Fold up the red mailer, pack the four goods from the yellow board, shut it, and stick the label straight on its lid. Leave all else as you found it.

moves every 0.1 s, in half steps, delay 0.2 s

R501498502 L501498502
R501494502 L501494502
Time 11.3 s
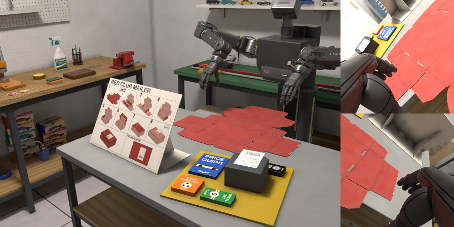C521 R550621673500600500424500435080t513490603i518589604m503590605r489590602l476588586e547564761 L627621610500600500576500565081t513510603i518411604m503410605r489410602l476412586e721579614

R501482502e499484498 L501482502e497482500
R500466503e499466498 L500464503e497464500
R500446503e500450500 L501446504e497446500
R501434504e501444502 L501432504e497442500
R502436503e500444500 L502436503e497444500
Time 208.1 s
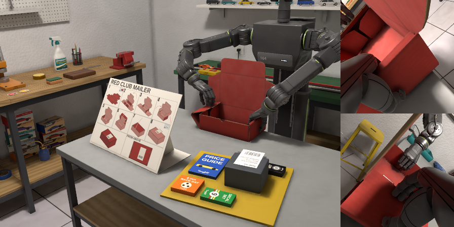C521 R542635643513598489574483435035t512515604i518563605m504563605r490564602l477565592e529585733 L594653600504600496573494432003t513464601i514448604m504448602r489449601l476448592e665564597

R500536500
R500536500t501501500i500499500
Rt501506500i500496500m500499500
Rt501512499i499493500m500497500
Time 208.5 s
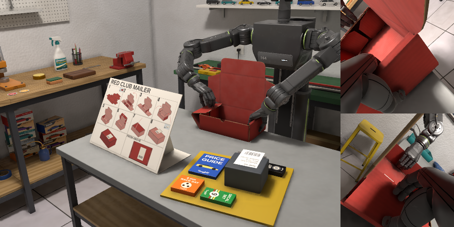C521 R542636644514598487574481435037t512516604i518567605m504563605r490564602l477565592e529585733 L594652600504600495573494432003t513464601i514448604m504448603r489449601l476448592e665564597

Rt502518496i499489499m500495499
hold
Rt502515497
Rt501507499i500489499m500500501
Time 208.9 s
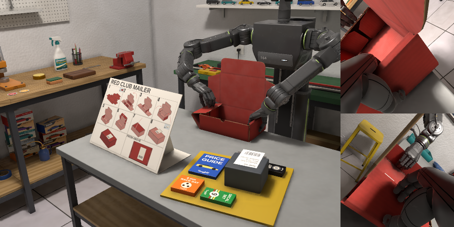C521 R542636644514598487574481435033t512519604i518569605m504560604r490564602l477565592e529586733 L594652600504600495573494432003t513464601i514448604m504448603r489449601l476448592e665565597

Rt500498502i500488500m500501501
Rt500495502i500489500m500502501
Rt500493502i500490500
R500526500t499491503i500491500m500503501
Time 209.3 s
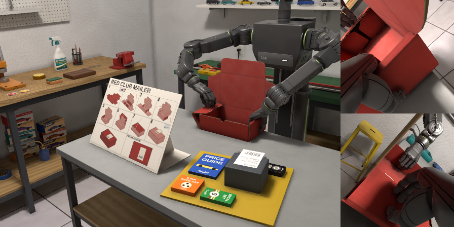C521 R542637643515598487574480436021t514530601i518570605m504559604r490564602l477565592e529586732 L594652600504600495573494432003t513464601i514448604m504448603r489449601l476448592e665565597

R500514500t499490503i499492500
R500498500t499489503
R500484500m500503501
R500476500t500493501
R501474499t500495500i500499500
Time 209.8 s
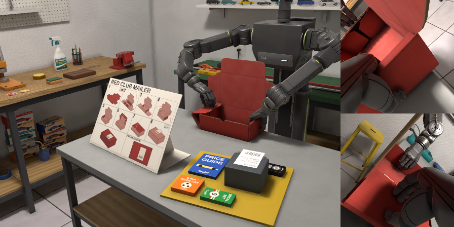C521 R542636643515598488574481436026t513525603i518566605m504560605r490564602l477565592e529586733 L594653600504600496573494432003t513464601i514448604m504448603r489449601l476448592e665565597

R501486501t500496500
R501508501
R500526500
R501534499
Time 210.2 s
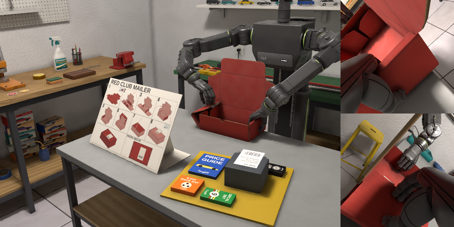C521 R542633643513598489574483435033t513517604i517562605m504562605r490564602l477565592e529584733 L594652600504600496573494432003t513464601i514448604m504448602r489449601l476448592e665564597

R501534499
R501532501
R499536501i500499501m499500500
R499536501
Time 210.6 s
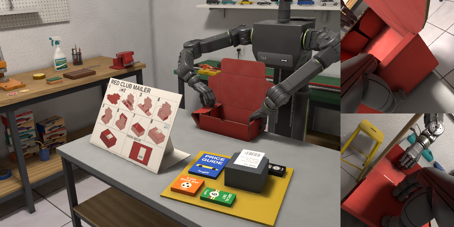C521 R542636643514598488574482436036t513516604i517564605m504564605r490564602l477565592e529586733 L594652600504600495573494432003t513464601i514448604m504448603r489449601l476448592e665564597

hold
Ri500496501
Rt500498501m500499501
Ri500494501
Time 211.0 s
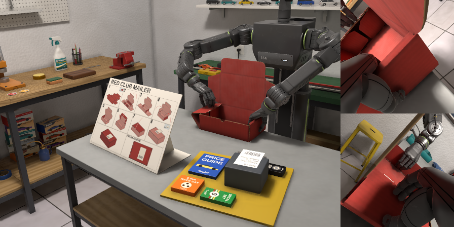C521 R542636644514598487574480436035t513517604i518566605m503564605r490564602l477565592e530587733 L594652600504600495573494432003t513464601i514448604m504448603r489449601l476448592e665565597

Rt500497501 Lt505474484i503518493m500504499l501499500
R501522499i500493500m500499500 Lt504480490i503514495m500502500r501503499
R501508499t500496501 Lt502487494i503510497m500500501r500502500
R500490500i500492500e497486503 L503518503t502491497i502508498m500499501r500501500l500501500
R501476501t500496501e494476503 L504520504t501494499i501506499m500498501
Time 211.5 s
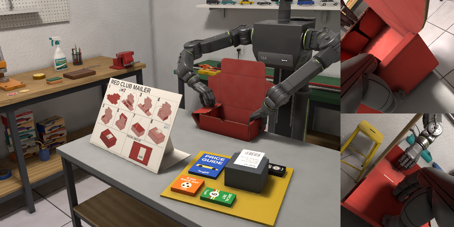C521 R542636643515598487574481436035t513517604i518566606m503563605r490564602l477565592e530587733 L594652600504600495573494432004t513464601i516448604m504448603r490449601l477447592e665565597

R501474501t500499500i500493499 L504518504t500496499i500506499e504518498
R503478503t500501500i500500499 L506512503t500496499i500505499m500498500r500501500e504518498
Rt500502500i500504500 Lt500494498i500506499m500501500l500501500e504518498
Ri500505500m500501500 Lt500495499i500505499m500501500r501500500
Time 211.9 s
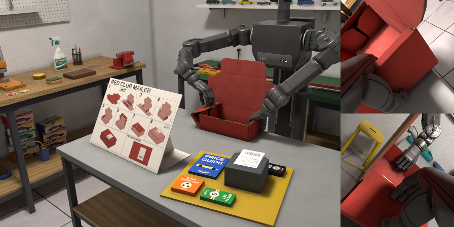C521 R542633643513598489574482435034t513513605i518558605m503563605r490564602l477565592e529584733 L593654600505600495573494432007t514466602i517448605m504446604r489449602l477448592e665565597

hold
Ll500501500
R503498500i500501500 L503500500500500500500
Lr499500500
Rt500500499 Lt501495498
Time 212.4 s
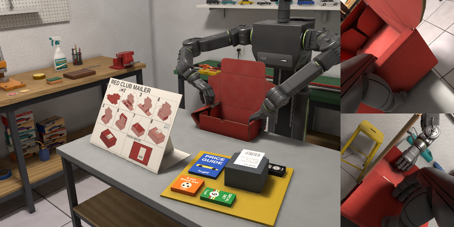C521 R542632644513598489574483435035t513515605i518562605m503563605r490564602l477565592e529583734 L593654600505600496573494432007t513466603i517448605m504446604r490449602l477449592e666567597

R501500501
hold
hold
L501500501507500495500
L500500500514500491500e489526501
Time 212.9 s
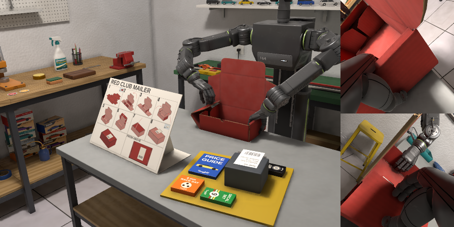C521 R542632644513599489574483435035t513515604i518563605m503564605r490564602l477565592e529583734 L593654600505600496573494432007t514466603i517447605m504446604r489449602l477450592e666566597

L500500497519500485500
L500500497522500482500i500505499
L500502497523500481500
L501508499523500481500i500504499
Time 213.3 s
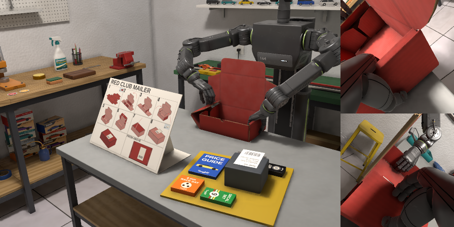C521 R542632644513599489574483435035t513515604i518563605m503564605r490564602l477565592e529583734 L593654600509600501573494431007t514466603i517448605m504446604r489449602l477450592e665569597

L500512497520500483500
L500516497519498485500l500501500
L503518497518498486500t500495499i500504499
L504520496516498488500
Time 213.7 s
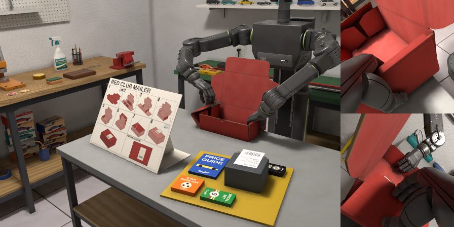C521 R542632644513598489574483435035t513515604i518563605m503564605r490564602l477565592e529583734 L593653600518598511572495430008t513468603i517449605m504446604r489449602l477450592e660572598

hold
Lt501494498i500504499
Lt501493498
Li500504499
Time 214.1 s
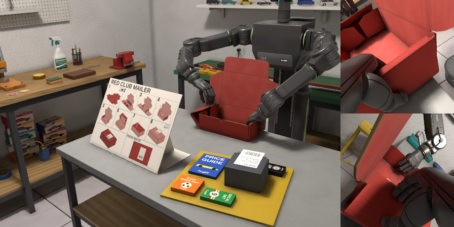C521 R542632644513598489574483435035t513515604i518563605m503564605r490564602l477565592e529583733 L593653600520597515572496430008t513469604i518449605m504446604r489449602l478450592e657574599

Ll499501500
Lm500501501
Ri500501501 Li500505499
Lm500501500
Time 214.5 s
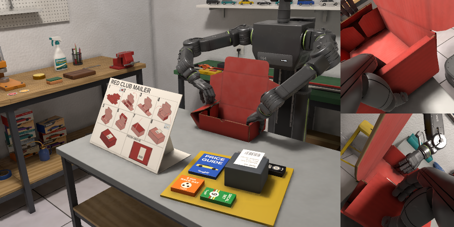C521 R542632644513598489574483435035t513515604i518563605m503564605r490564602l477565592e529583733 L593653600520597514571496430008t513468604i518449605m504446604r489449602l478451592e657574599

L506522497t500493498l500501500
L506524497m500501499
L507528498t500492498i499505498m500501500
Ri500500499 L507532498
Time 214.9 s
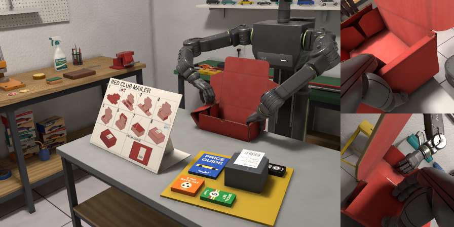C521 R542632644513598489574483435036t513515604i518564606m503564605r490564602l477565592e529583733 L593653600520597515572496430007t513469604i518450606m504448604r489449602l477452592e657574599

Ri500499499 L508534497
hold
L508534497t500492497
hold
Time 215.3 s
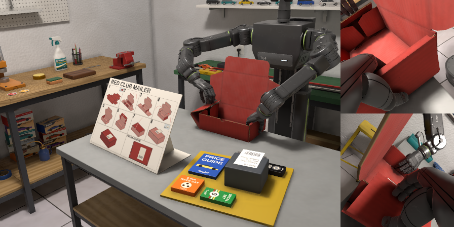C521 R542632644513598488574483435035t513515604i518563605m503564605r490564602l477565592e529583733 L593653600519597514572496430007t513469604i517450605m504449604r489449602l477452592e657574599

hold
hold
hold
hold
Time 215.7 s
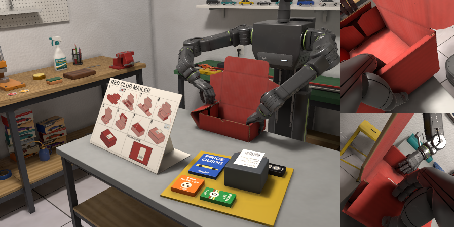C521 R542632644513598488574483435035t513515604i518563605m503564605r490564602l477565592e529583733 L592653600519597514572496430007t514469604i517450605m504449604r489449602l477452592e657575599

R485504489490500488500t500494500i500507500m500506500r500506500l500506500 L507522498510498492500
R472506486479502475500t500489500i500515500m500511500r500512500l500512499 L507516498503496497500
R464510486472502466500t500488501i500515500m500512500r500512500l500512499 L507512498499494501500
R466512490470502465500i500510500 L506508500496492504500
R474518498467502465500t500496500i500502500 L507506501493492507500
